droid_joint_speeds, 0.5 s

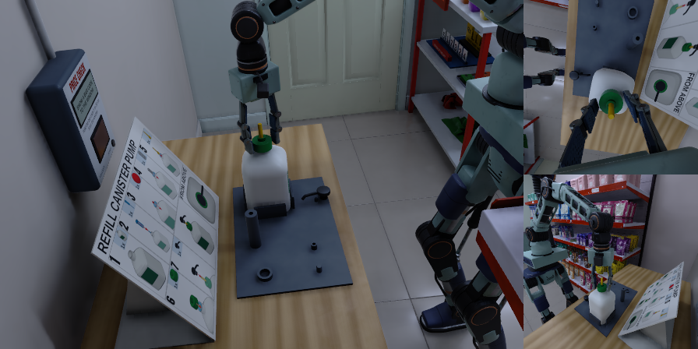R joints -4 45 -12 72 9 64 61, 633 -35 199, 0 0 -100, 94 35 0, 57. Torso joints 419. Camera 716 903 804, -6 -80 -60, -98 15 -10

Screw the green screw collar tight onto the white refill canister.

[0.02, -0.01, 0.04, 0.00, -0.03, -0.01, -0.20, 0.87, 0.000]
